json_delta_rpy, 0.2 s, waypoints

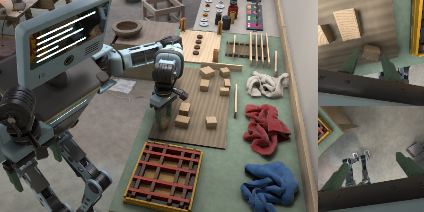R 414 -278 272, 0 0 -100, 0 -100 0, 110. L 399 280 62, 1 0 -100, -6 -100 0, 51. Base. Camera 999 -546 930, -47 63 -62, 80 60 -1

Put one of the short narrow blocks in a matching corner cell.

{"right": {"position": {"x": 0.0, "y": 0.1, "z": 0.1}}, "left": {"position": {"x": 0.0, "y": 0.0, "z": -12.0}, "rotation": {"roll": 0.0, "pitch": 0.0, "yaw": 0.2}}, "base": {"forward": 0.2, "left": -0.5, "turn_left": 0.0}}
